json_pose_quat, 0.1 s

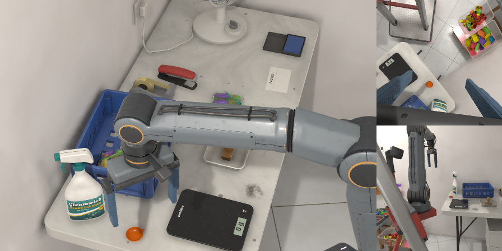R 407 395 1118, 0 0 -100, 0 100 0, 128. Camera -366 701 2219, 62 -33 -71, -46 -89 1
{"arm": {"position": [0.407, 0.395, 1.118], "rotation": [0.000, 0.000, -1.000, 0.000], "gripper": 0.128}}

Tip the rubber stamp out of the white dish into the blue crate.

{"arm": {"position": [0.419, 0.373, 1.111], "rotation": [-0.005, -0.017, -1.000, -0.003], "gripper": 0.114}}
